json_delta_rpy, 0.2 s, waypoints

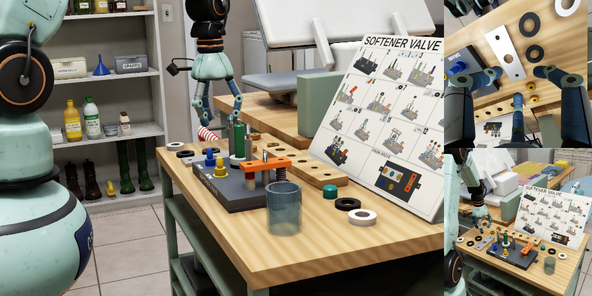R 360 251 96, 0 -1 -100, 73 69 0, 55, tips 0 -36 146, 31 18 146, -31 18 147. Base. Camera 174 -890 340, 16 95 -26, 98 -19 -5

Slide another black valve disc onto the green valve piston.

{"arm": {"position": {"x": -4.1, "y": 27.1, "z": -38.3}, "rotation": {"roll": 0.5, "pitch": -0.1, "yaw": -5.2}, "thumb": {"thumb_x": 0.0, "thumb_y": 0.5, "thumb_z": 0.0}, "index": {"index_x": -0.3, "index_y": -0.1, "index_z": 0.0}, "middle": {"middle_x": 0.1, "middle_y": 0.0, "middle_z": 0.1}}, "base": {"forward": -0.2, "left": 0.0, "turn_left": 0.0}}
